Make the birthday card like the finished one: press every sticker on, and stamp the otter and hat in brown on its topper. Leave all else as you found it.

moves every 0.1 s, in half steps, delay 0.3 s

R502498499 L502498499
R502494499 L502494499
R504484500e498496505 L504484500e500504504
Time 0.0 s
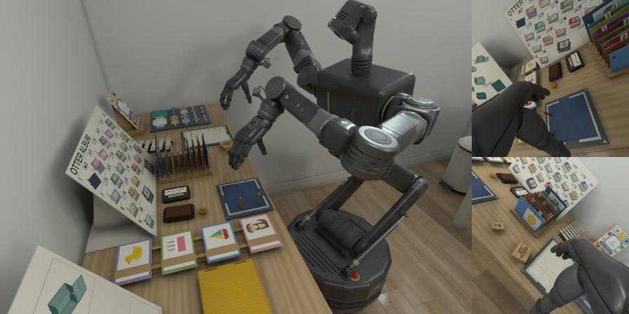C532 R498611529500600500412500452096t515488623i521606624m504606625r487607622l472604602e561554607 L505618435500600500588500548096t515512623i521394624m504394625r487393622l472396602e571584382

R504472500e496488509 L504470500e502500508
R504460500499500503500e492476511 L504458500499500503500e506490512
R504454500e489470510 L504452500e507478514
R504444500e489466510 L503444501e508472516
R504440498e489464508 L502442499e507468517
R502446499e490464507 L502448499e509466513
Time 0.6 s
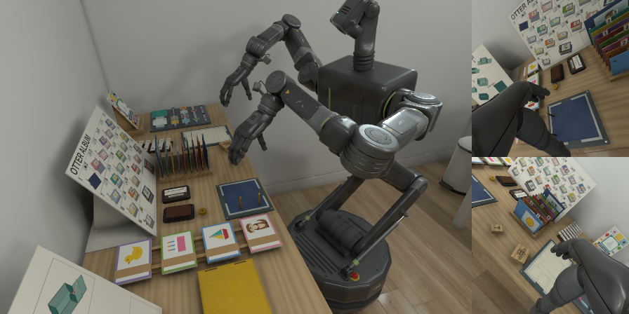C532 R498605529499600499412499452096t515488623i521606624m504606625r487607622l472604602e560549609 L505611435499600500588501548096t515512623i521394624m504394625r487393622l472396602e572582384

R502450499e489464506 L502452499e508466511
R501452497e489464506 L502454499e508466511
R501450497e491464505 L502452499e508464511
R501456497e491466505 L501458497e507466510
R502456499e493466504 L502456499e506466511
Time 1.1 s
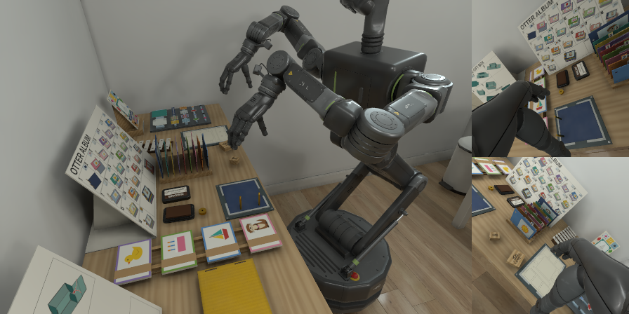C532 R498592529499600499412499452096t515488623i521606624m504606625r487607622l472604602e557540611 L505598435499600499588501548096t515512623i521394624m504394625r487393622l472396602e574573387

R502458499e493466504 L502458499e507466510
R501456497e493466504 L502458499e506466511
R501454497e492466502 L501456497e505468509
R501454497e494464501 L501454497e503468510
R501456497e495464503 L501456497e503466510
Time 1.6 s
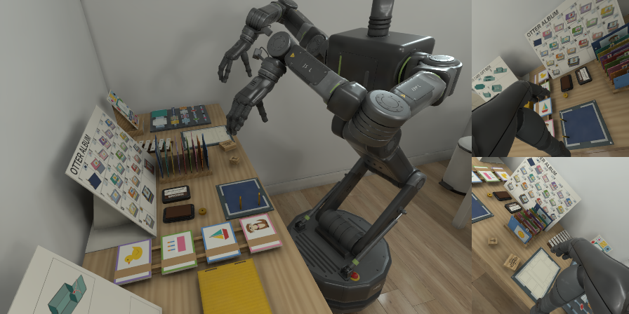C532 R498581529499600500412499452096t515488623i521606624m504606625r487607622l472604602e555531612 L505587435499600499588501548096t515512623i521394624m504394625r487393622l472396602e576564389

R501456497e494464501 L501458497e503468510
R501454497e494464501 L502456499502500499500e501468511
R501454497502500499500e494464501 L502456499e501470511
R502456499e494466501 L501458497e499472512
R502458499e495468503 L501462497e499476512
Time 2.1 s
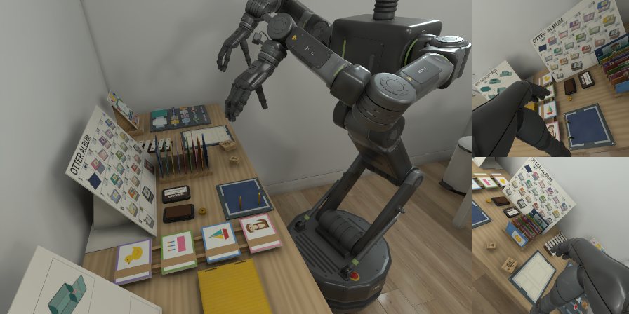C532 R498570529499600500412499452096t515488623i521606624m504606625r487607622l472604602e553522613 L505576435499600500588501548096t515512623i521394624m504394625r487393622l472396602e576556392

R501462497e495468503 L502462499e499478512
R501472497e495476503 L504474498e499488512
R501484497e496490502 L504484498e498498513
Re498502501 Le498508510
R504498498
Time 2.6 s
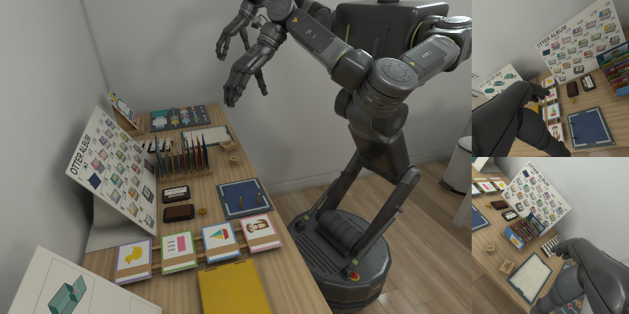C532 R498560529500600500412500452096t515488623i521606624m504606625r487607622l472604602e552514613 L505566435500600500588500548096t515512623i521394624m504394625r487393622l472396602e577551394

L502496499500500500500
hold
hold
B501500499
B507501492
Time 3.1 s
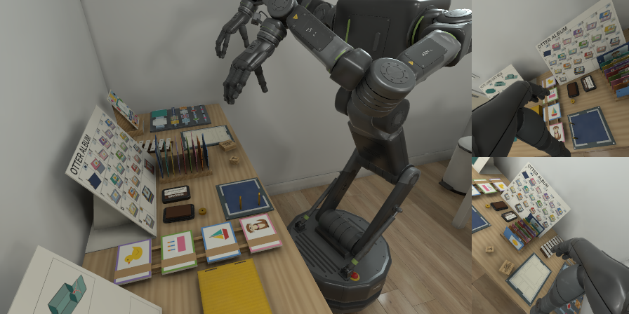C532 R498559529500600500412500452096t515488623i521606624m504606625r487607622l472604602e551514613 L505565435500600500588500548096t515512623i521394624m504394625r487393622l472396602e576552395

B519503479
B532505464
B543506453
B552506444
B555507441
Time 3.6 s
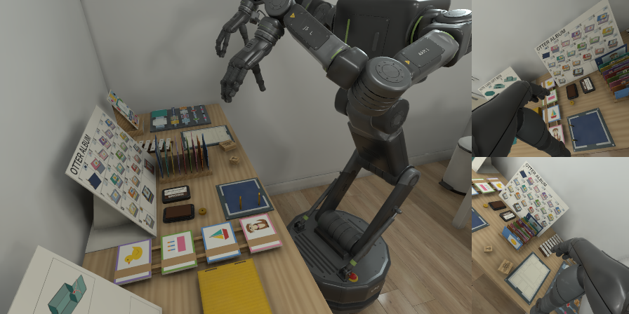C532 R497559532499600500410499456096t515488623i521606624m504606625r487607622l472604602e552514612 L500564437499600500590501544096t515512623i521394624m504394625r487393622l472396602e565552393

B554507442
B548506448
B539504456
B527503469
B514502484
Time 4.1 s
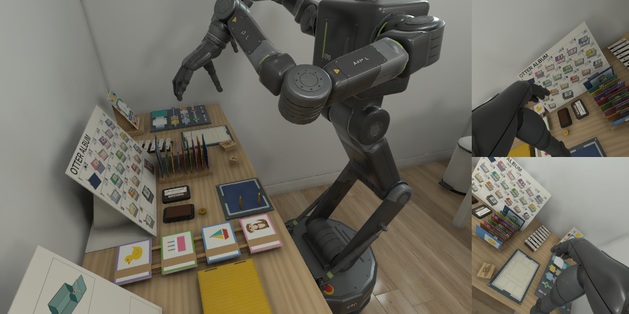C532 R481559539500600500403500475096t515488623i521606624m504606625r487607622l472604602e555514608 L465566446500600500597500525096t515512623i521394624m504394625r487393622l472396602e522552391

B508503491
B513507483
R503496496500500500500 B526514467
B539520453
B549524443
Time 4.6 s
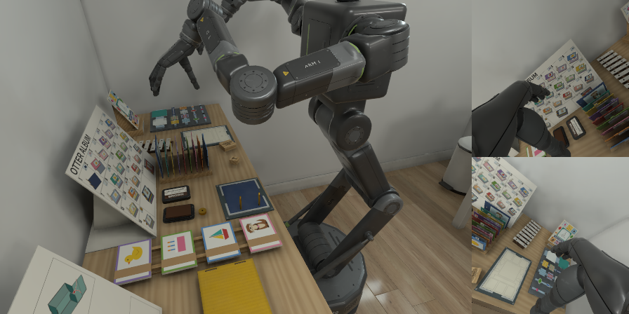C532 R478559545500600500401500483096t515488623i521606624m504606625r487607622l472604602e557514605 L454565454500600500599500516096t515512623i521394624m504394625r487393622l472396602e506552392

B554525437
B553524438
B547522444
R512496505 B538518454
B525513468
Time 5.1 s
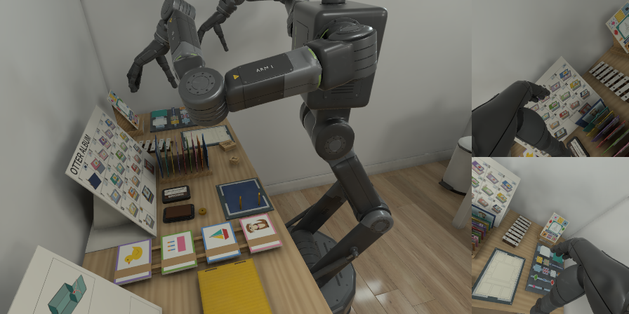C532 R471559547501600500400501503096t515488623i521606624m504606625r487607622l472604602e560514592 L429566462501600501600499497096t515512623i521394624m504394625r487393622l472396602e468552393

B511506485
hold
hold
hold
hold
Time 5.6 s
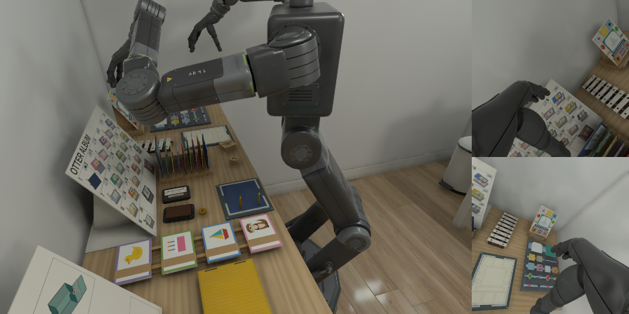C532 R467559551500600500401500515096t515488623i521606624m504606625r487607622l472604602e563514586 L416565472500600500599500485096t515512623i521394624m504394625r487393622l472396602e450551397

hold
hold
hold
hold
hold
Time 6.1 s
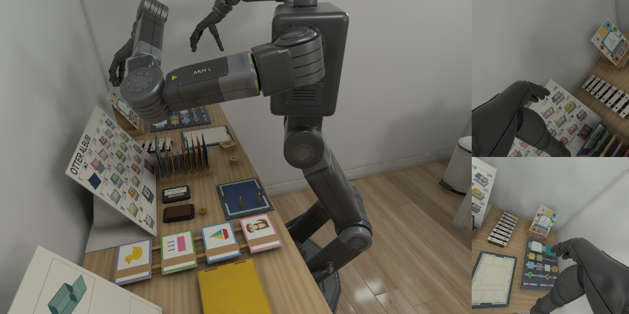C532 R468559552500600500401500515096t515488623i521606624m504606625r487607622l472604602e562514586 L417565472500600500599500485096t515512623i521394624m504394625r487393622l472396602e450552397

L501474497e495472496
L495450498503502501500e492446497
L478424500504504500500e492422493
L464412505504506500500e495408498
L453404509505506502500e499402507
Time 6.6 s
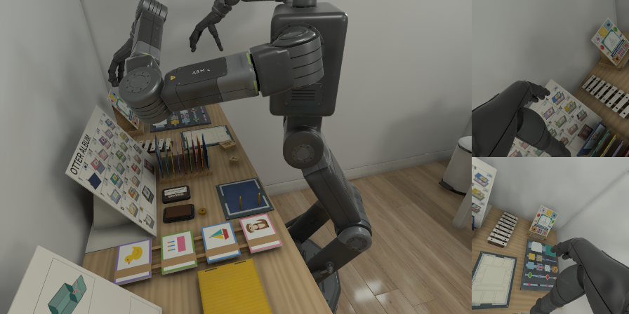C532 R468559552500600500401500515096t515488623i521606624m504606625r487607622l472604602e562514586 L417562472500600500599500485096t515512623i521394624m504394625r487393622l472396602e449547397

L449410511507506501500e505408509
L455426508e507428514
L464444505503502501500
L480466501503502501500
hold
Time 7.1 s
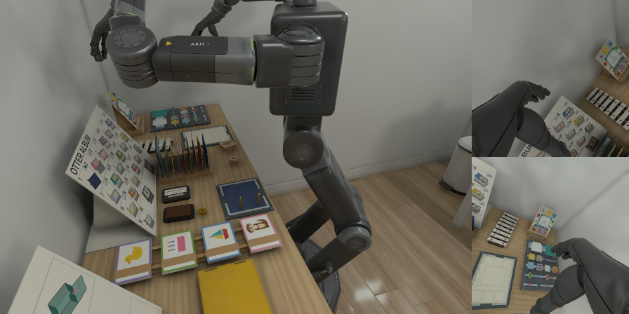C532 R468559552500600500401500515096t515488623i521606624m504606625r487607622l472604602e562514586 L406541475500600505598501480096t515512623i521394624m504394625r487393622l472396602e449525398

L500496496501500502500
hold
hold
hold
hold
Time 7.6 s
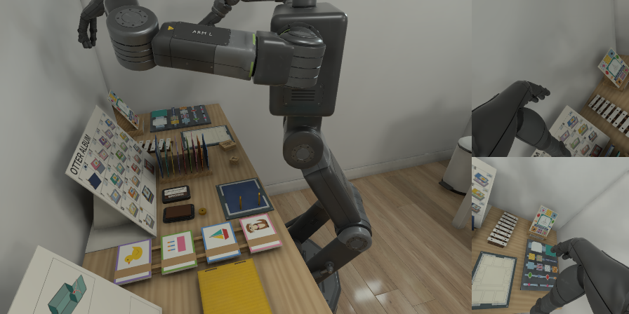C532 R468559551500600500401500515096t515488623i521606624m504606625r487607622l472604602e562514586 L402536476500600506598501479096t515512623i521394624m504394625r487393622l472396602e450522399

L503498496
hold
L503496496
L503496496
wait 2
Rm500499500
Ri498500500m500485500r500492501l500499501
Ri496500500m500453485r500462496l502480507
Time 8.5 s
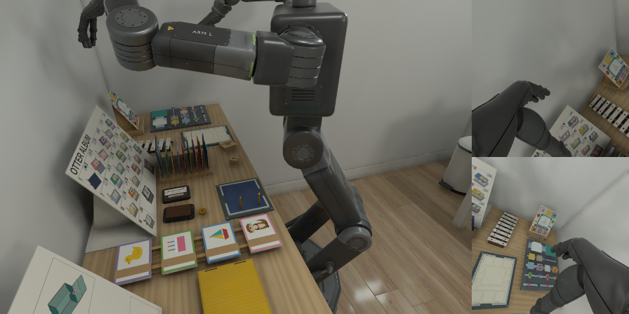C532 R468559552500600500401500515096t515488623i521606624m504606625r487607622l472604602e562514586 L403536475500600505598501479096t515512623i521394624m504394625r487393622l472396602e450522399

Ri495500500m501445465r502437471l505448498
Rm502459453r502447450l507438471
Ri498500500m502483465r502474452l505459452
Rm501495483r501496473l502487464
Rl500500483
Rr500500497
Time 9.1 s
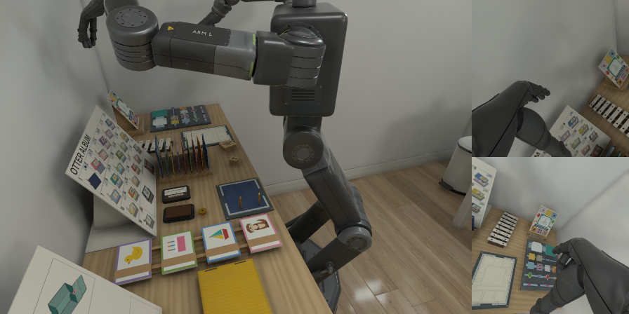C532 R468559551500600500401500515072t515488623i516604624m505546584r489541583l478542589e562514586 L403536475500600505598501479096t515512623i521394624m504394625r487393622l472396602e450522399

R498506501500502500500t500505501i500495501m500500499l501501497
R494522510500506500500t500511501i500489501r500500499
R485542524498512501500t500512501i500488501
R478562536496518502500t500511499i500487495l500500499
R472578546496526500500t500510494i500487487
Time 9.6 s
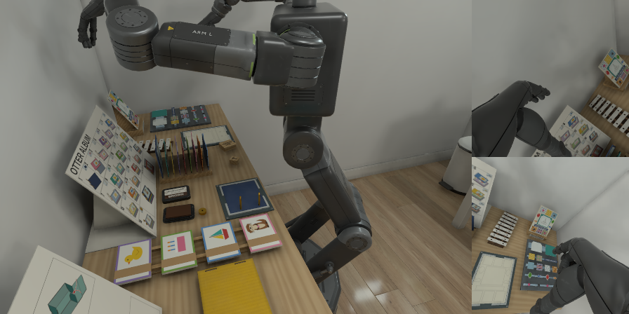C532 R468560552500600500401500516067t515491624i516602625m506544575r490540566l479539561e561515586 L403536475500600506598501479096t515512623i521394624m504394625r487393622l472396602e450522399

R470590551494532501500t500512486i500487483
R468592555495538503500t501511484i501490488
R468592555496542505500t501509488i501490495
R470594554494546505500t501511494i501490499
R470596554494548505500t501510498i501495500 L503498496
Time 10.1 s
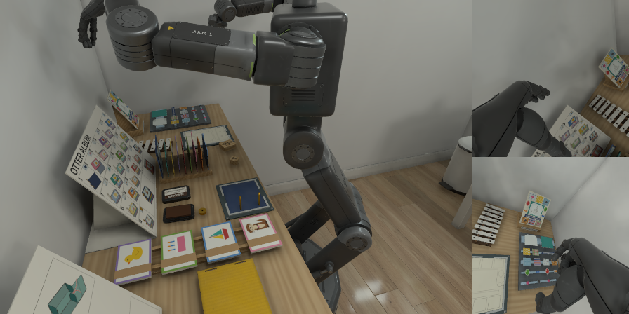C532 R462579563499600496407501536035t516511615i516579610m506544574r490540566l479539560e556527589 L403536475500600505598501479096t515512623i521394624m504394625r487393622l472396602e450522399

R469596557496550505500t500504500i500496500
R468594555497550506500t500501500
R470592554497548508500
R470592554497548508500t500503500
R468594555497546506500t500501499i500498499
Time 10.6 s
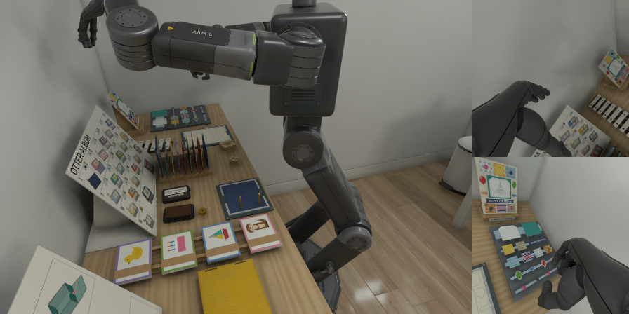C532 R453603578493599491428501570017t517523607i517568608m506544574r490540566l479539560e550557588 L403536475500600505598502479096t515512623i521394624m504394625r487393622l472396602e450522399

R468592555497544508500t500504499i501495498m500500498r500500498l500500498
R470590554499538507500t500500499i500499500m500500501r500501500l501500500
R472586551501532506500t501501500i500502500m500500501r500500501l500500501
R475572542500526504500t500500501m500500501l500500501
R480556535500518504500
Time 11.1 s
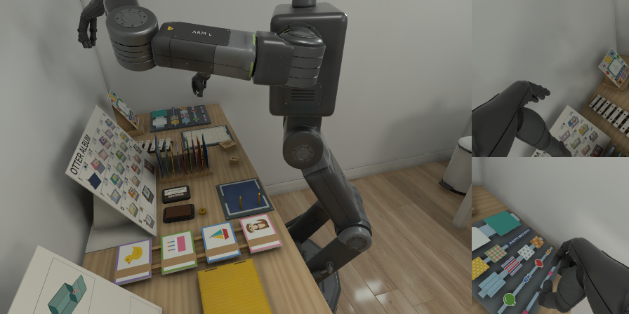C532 R444627592484598492460501592013t517526606i518564607m506543573r490540565l479539559e541578579 L403536475500600505598501479096t515512623i521394624m504394625r487393622l472396602e450522399

R487532523502510504500
R494514510501504502500
R498500501
hold
hold
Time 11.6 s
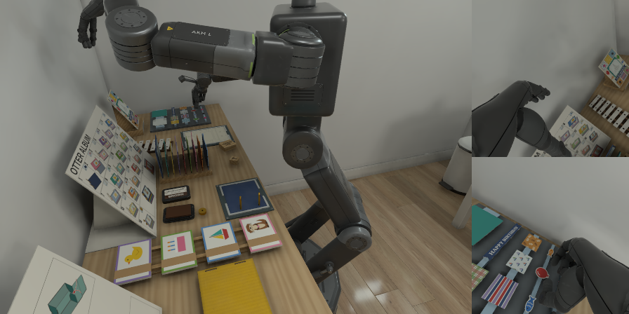C532 R439643601480598495476500597014t517526607i517567607m506543574r490540566l478539560e534586573 L403536475500600505598501479096t515512623i521394624m504394625r487393622l472396602e450522399

hold
hold
R503494496
R503492496
hold
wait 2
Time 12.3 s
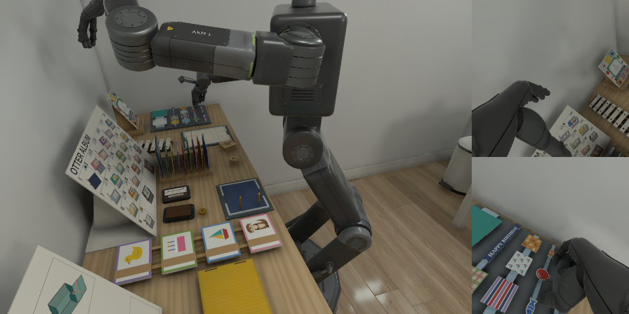C532 R439643601480598495476500597014t517526607i517567607m506543574r490540566l478539560e534586573 L403536475500600505598501479096t515512623i521394624m504394625r487393622l472396602e450522399

R492514497500502500500
R482528496
R484530495
R493518499e490502494
R502508499
R504502498
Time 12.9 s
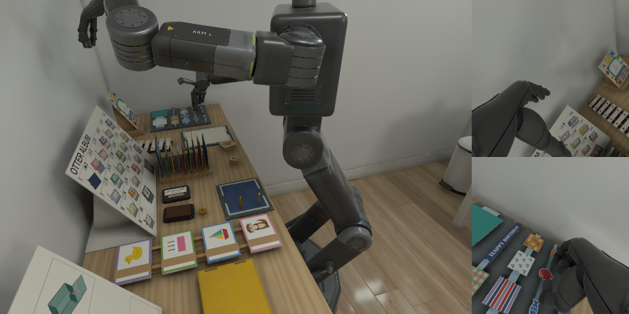C532 R437646600480598495477501597014t517526607i517567607m506543574r490540566l478539560e531588570 L403536475500600505598501479096t515512623i521394624m504394625r487393622l472396602e450522399

hold
hold
hold
Rt500506500i500495501
Rt500510500i501490501
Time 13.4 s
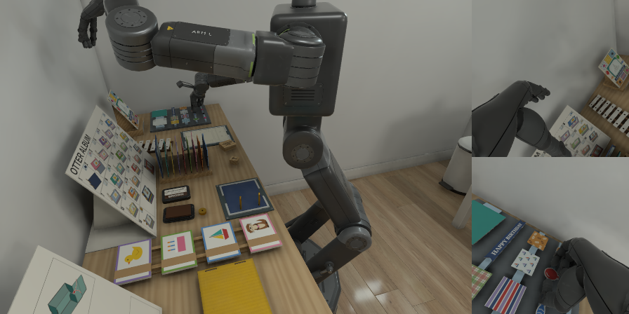C532 R436649601480598495477500597014t517527606i517567607m506543574r490540566l478539560e530588570 L403536475500600505598501479096t515512623i521394624m504394625r487393622l472396602e450522399

Rt500502499i500499499m500500499r500500499
Rt500502498i500499498m500500497r500500497l501500497
R503494496
R503480492t500502500m500500497r500500497
R507472474i500499500m500500497r500500497l500500498
R513472446i500498500m500500497r500501498l500501498
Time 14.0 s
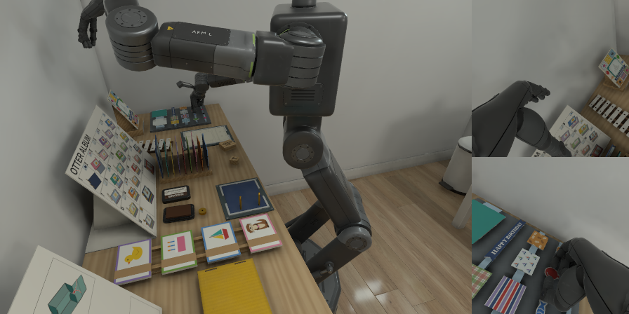C532 R437649600480598495477500597007t517531605i518564607m506543572r490540564l479539557e530588570 L403536475500600505598501479096t515512623i521394624m504394625r487393622l472396602e450522399

R520480417r500501498
R523488398
R527496387e518520486
R528498384
R528496381t501502499
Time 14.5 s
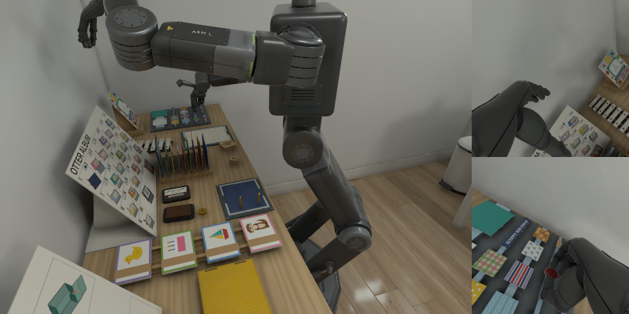C532 R440644586480598495477500597007t517531606i518564608m506543568r490541561l479540555e535589570 L403536475500600505598501479096t515512623i521394624m504394625r487393622l472396602e450522399

R527498382t501503499i501497499m500501499r500501499l500500499
R528498384
R528498386m500501498r500501498e494532463
R528498381500498500500l500501499e490532460
R527498382e487534453
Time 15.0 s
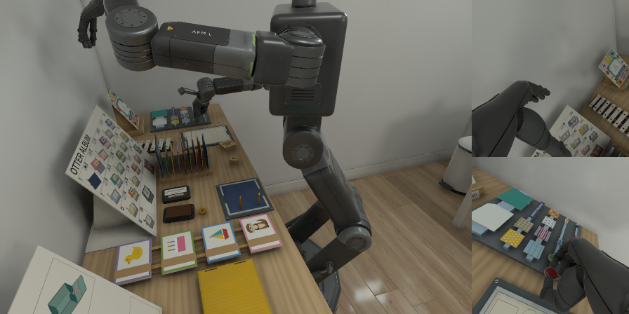C532 R446644557480598495477500597007t518531606i518563608m506544567r490541560l478540554e537597563 L403536475500600505598501479096t515512623i521394624m504394625r487393622l472396602e450522399

R527500387i500497499e486536447
R526502394e487534444
R523508409i500498499l501499500e489528449
R518516430m500499501r500500501l501499501e494522458
R510516459e498512474
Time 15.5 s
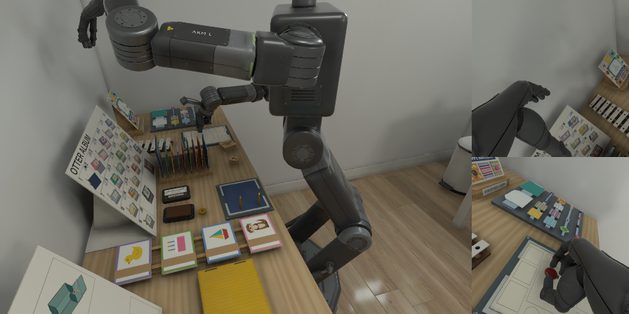C532 R453644529479598495476500597008t518531606i518563608m506545566r490542559l478541553e534605551 L403536475500600505598501479096t515512623i521394624m504394625r487393622l472396602e450522399

R506510481m500500502
hold
hold
hold
R497508499498496488500
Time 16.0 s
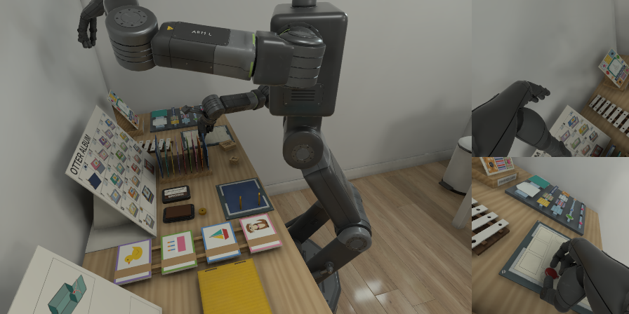C532 R455647519480598495476500597007t518531606i518563608m506544568r490542560l479540554e533609545 L403536475500600506598501479096t515512623i521394624m504394625r487393622l472396602e450522399

R496518497499492476500
R496522497498492479500
R499518498
R502510499
hold
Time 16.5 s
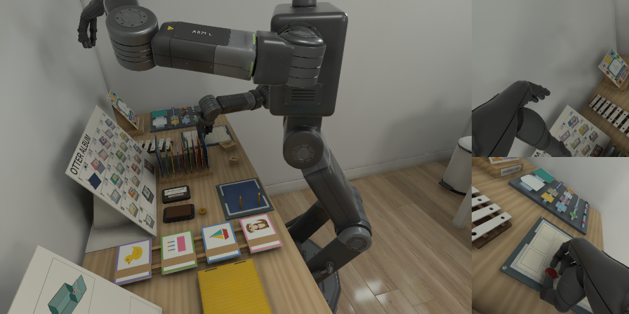C532 R455650519491599494473504596007t518532606i518563608m506544568r490542560l479540554e530608544 L403536475500600506598501479096t515512623i521394624m504394625r487393622l472396602e450522399

R502500499
hold
hold
hold
hold
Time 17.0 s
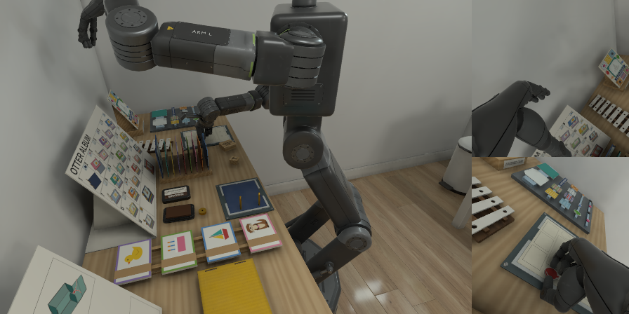C532 R455652519492599493472504596007t518532606i518563608m506544568r490542560l479540554e531609543 L403536475500600506598501479096t515512623i521394624m504394625r487393622l472396602e450522399

Rt500501499i500499499
Rt499500500i500499500
Rt500499500i500501500
Rt500498500i500502500
Rt500497500i500503500
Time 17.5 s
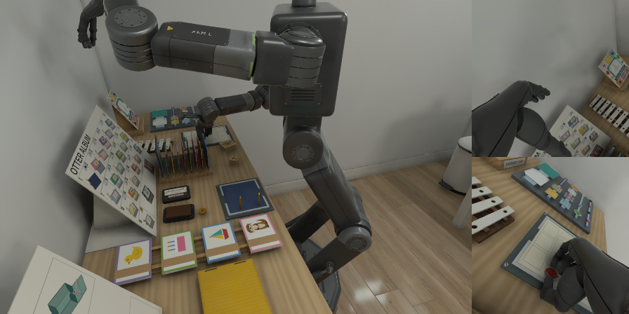C532 R455652519492599493472504596008t518531606i518563608m506544568r490542560l479540554e530609543 L403536475500600506598501479096t515512623i521394624m504394625r487393622l472396602e450522399

Rt500496500i500503500m500499503r500500502l500500502
Rm500499504r500500503
Rm500500504r499500503
R502492499m500500503l500500502
R502484499m500500502r500500502
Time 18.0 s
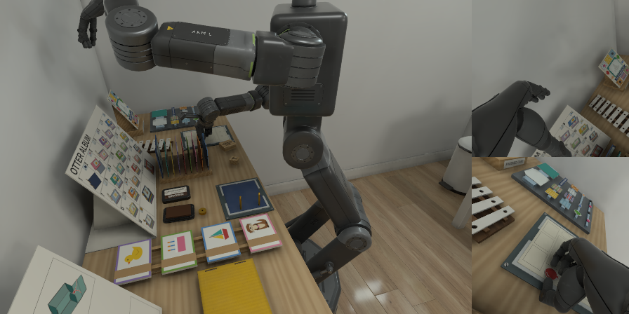C532 R455652519492599493472504596013t518527606i518567608m506543571r490542561l479540556e530609543 L403536475500600506598501479096t515512623i521394624m504394625r487393622l472396602e450522399

R504480495497500504500r500500502l500500502
R510488486490500507500m500500501
R516494478485498510500r500499501
R517498476483496511500i499500500r500499501l500499501
R513500482484498508500
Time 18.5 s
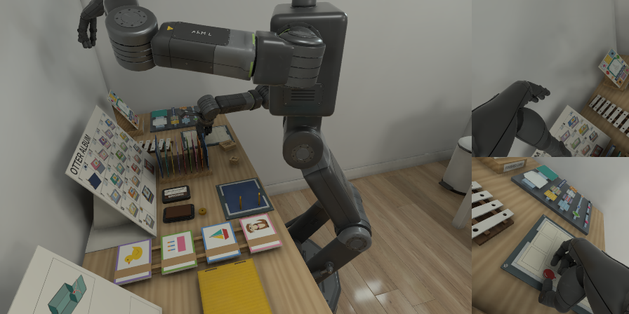C532 R456649518490599490472506596013t518527606i518567608m506543574r490542564l478540558e532609544 L403536475500600506598501479096t515512623i521394624m504394625r487393622l472396602e450522399

R508508489r500499501l501499501
R503514496e505500504
R501516497
R501510497
hold
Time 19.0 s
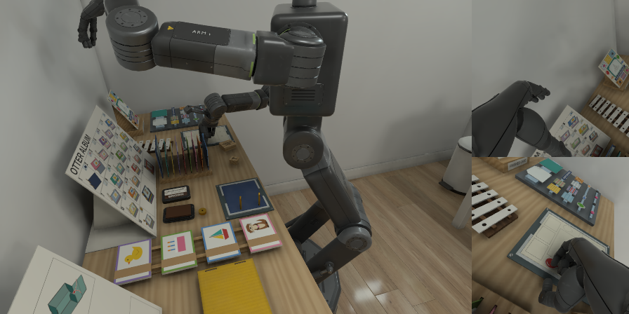C532 R458651514484597480470515594013t518527606i517567608m506543574r490540566l479539560e537609545 L403536475500600506598501479096t515512623i521394624m504394625r487393622l472396602e450522399

R503506496500498500500
Ri499502502
hold
R502502499i499502503
R500488504
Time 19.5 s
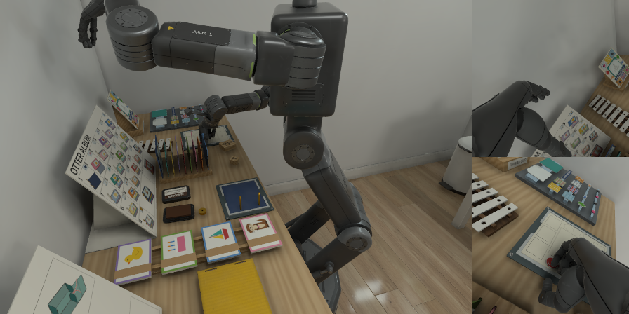C532 R458651514484597481470513594013t518527606i518566606m506543574r490540566l479539560e537609545 L403536475500600506598502479096t515512623i521394624m504394625r487393622l472396602e450522399

R497474515i499503503
R491462543503502496500i500501501
R487458570506502495500i500499499
R481466593508502494500e487468549
R478480604511502492500e488464551
R476492610513504491500e487466545
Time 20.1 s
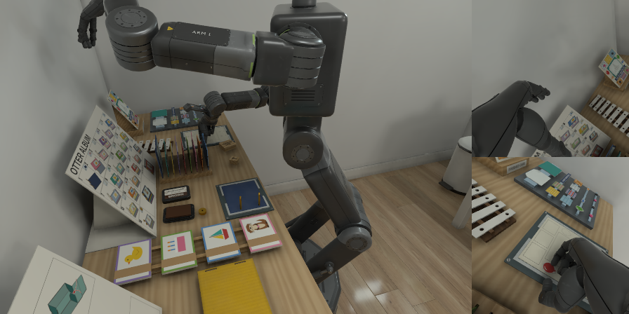C532 R456647520485597482471513595014t518527606i517569609m506543574r490540566l479539560e536607549 L403536475500600506598501479096t515512623i521394624m504394625r487393622l472396602e450522399

R475494612512504489500e486468539
R476496610512504489500e486470534
R476496610513504491500e484470531
R478496604511504492500
R480496596510502493500
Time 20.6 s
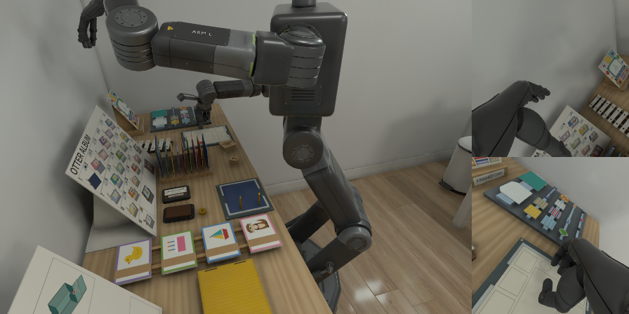C532 R451643547493599491474507596014t518527606i517568608m506543574r490540566l479539560e532598560 L403536475500600505598501479096t515512623i521394624m504394625r487393622l472396602e450522399

R484496578506502495500
R488496556505502497500
R495496530
hold
hold
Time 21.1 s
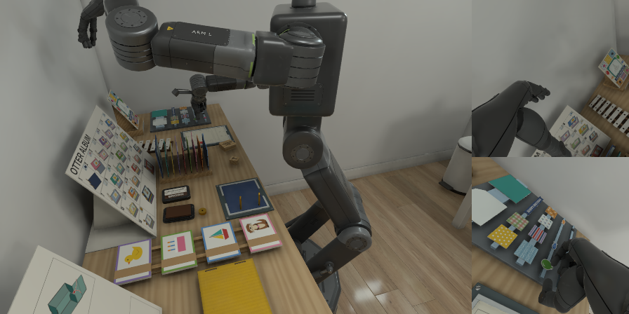C532 R446643571500600499476501597014t518527606i517568608m506543574r490540566l479539560e529593565 L403536476500600505598501479096t515512623i521394624m504394625r487393622l472396602e450522399

hold
hold
hold
R501500497
hold
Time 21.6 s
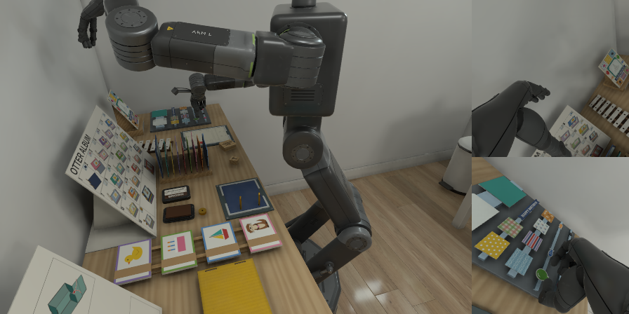C532 R445643574500600500477500597014t518527606i517568608m506543574r490540566l479539560e529592566 L403536475500600505598501479096t515512623i521394624m504394625r487393622l472396602e450522399

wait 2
R497512495500498500500
R493524495
R493526495
R496518497
R501510497
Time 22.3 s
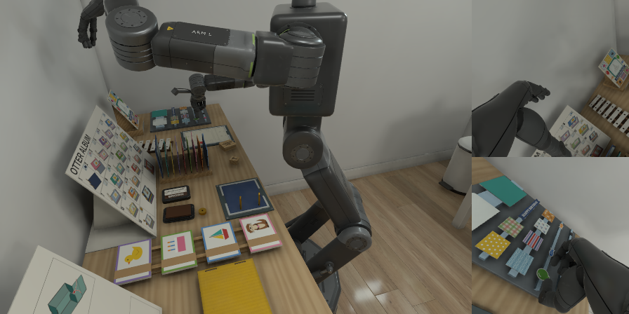C532 R444645573500600500476500597014t518527606i517568608m506543574r490540566l479539560e529593564 L403536475500600505598501479096t515512623i521394624m504394625r487393622l472396602e450522399

hold
R504502498
hold
Rt499500500
hold
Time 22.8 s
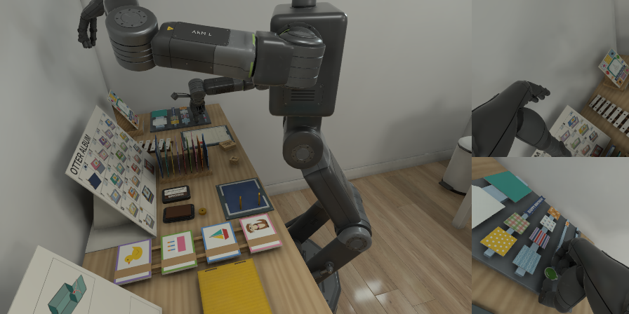C532 R443649573500600500476500597013t517527606i517567607m506543574r490540566l479539560e528594563 L403536475500600505598501479096t515512623i521394624m504394625r487393622l472396602e450522399

hold
Rt500505500i500495500
Rt500510500i501490500
Rt500502500i500498500m500500499r500500499l500500499
Rt501502499i500499499m500500497r500500497l500500497
R503498496
R503486496t501503499i501498499m500500497r500500497l501500497
R505476484m500500497r500500497l501501497
R508472464t500503499i500497499m500500497e499498503
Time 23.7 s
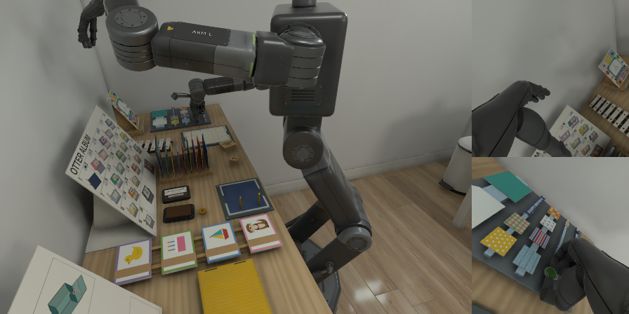C532 R443649573500600500476500597008t517531606i518563607m506544572r490540564l479539558e528594563 L403536475500600506598501479096t515512623i521394624m504394625r487393622l472396602e450522399

R512478437m500500497r500501497l500501498
R517484419m500500497
R518492409l500501499
R516500415m500501498r500501499l500501499
R515508429
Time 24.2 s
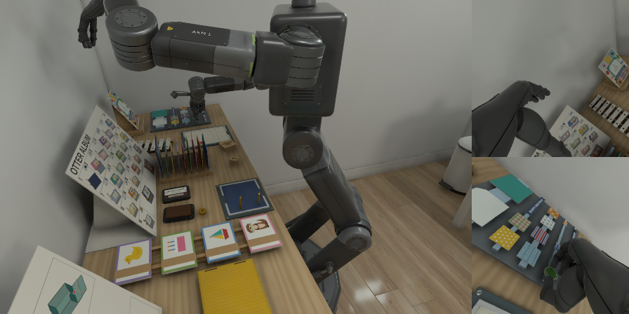C532 R445644565500600500476500597007t518531606i518563607m506544568r490540560l479540554e528596562 L403536475500600505598501479096t515512623i521394624m504394625r487393622l472396602e450522399

R513516446
R507514467
R503508485
hold
hold
